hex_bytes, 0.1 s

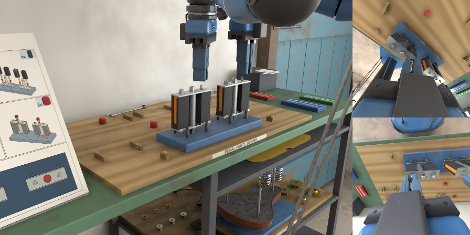R 174 149 899, 0 100 0, -66 -1 -75, 9. L 56 149 801, 0 100 1, 30 0 96, 9. Base. Camera 311, 0 30 95, 100 -1 0

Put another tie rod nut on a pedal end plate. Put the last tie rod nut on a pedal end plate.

7F17FD81481C7FD800F067EC7F9811800800800F0E800800800
